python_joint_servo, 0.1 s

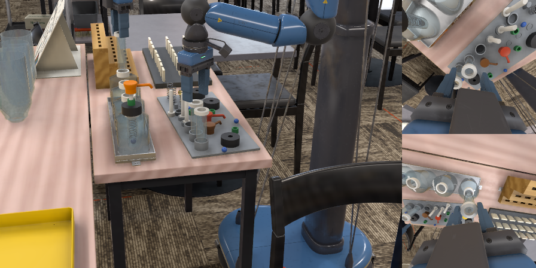R joints -13 25 88 0 -114 -7, 563 -106 252, 0 0 -100, 34 -94 0, 39. L joints -8 -7 111 0 -104 -42, 388 174 147, 0 0 -100, -77 -64 0, 58. Torso joints 828. Base. Camera 664 1560 697, -19 -88 -43, -98 20 1
right.servo_j([-0.222, 0.444, 1.543, 0.003, -1.984, -0.128])
right.gripper.move(0.039)
left.servo_j([-0.135, -0.118, 1.938, 0.002, -1.823, -0.740])
left.gripper.move(0.058)
torso.move(0.828)
base.move(0.000, 0.000, 0.000)

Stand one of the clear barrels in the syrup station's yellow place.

right.servo_j([-0.223, 0.435, 1.535, 0.003, -1.966, -0.127])
right.gripper.move(0.036)
left.servo_j([-0.129, -0.124, 1.909, 0.005, -1.789, -0.748])
